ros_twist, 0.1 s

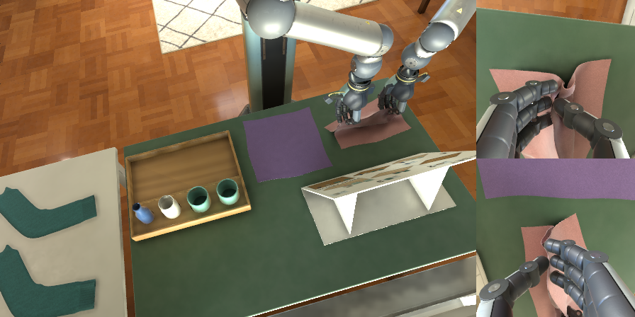R 441 86 92, 0 -1 -100, -100 -1 0, 0, tips 0 -17 144, 23 -3 145, 0 1 147, -23 -2 145. L 428 264 42, 3 0 -100, 100 1 3, 0, tips 0 6 142, 23 -7 145, 0 -11 146, -23 -6 145. Base. Camera 965 -344 933, -50 5 -87, 26 96 -9

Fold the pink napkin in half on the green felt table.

right_twist: {linear: {x: 0.000, y: 0.000, z: 0.000}, angular: {x: 0.00, y: 0.00, z: 0.00}}
right_gripper: {position: 0.000}
right_thumb: {thumb_x: 0.000, thumb_y: 0.000, thumb_z: 0.000}
right_index: {index_x: 0.000, index_y: 0.000, index_z: 0.000}
right_middle: {middle_x: 0.000, middle_y: 0.000, middle_z: 0.000}
right_ring: {ring_x: 0.000, ring_y: 0.000, ring_z: 0.000}
left_twist: {linear: {x: 0.032, y: 0.021, z: 0.094}, angular: {x: -0.02, y: 0.06, z: 0.01}}
left_gripper: {position: 0.000}
left_thumb: {thumb_x: 0.000, thumb_y: 0.000, thumb_z: 0.000}
left_index: {index_x: 0.000, index_y: 0.000, index_z: 0.000}
left_middle: {middle_x: 0.000, middle_y: 0.000, middle_z: 0.000}
left_ring: {ring_x: 0.000, ring_y: 0.000, ring_z: 0.000}
cmd_vel: {linear: {x: 0.000, y: 0.000}, angular: {z: 0.00}}
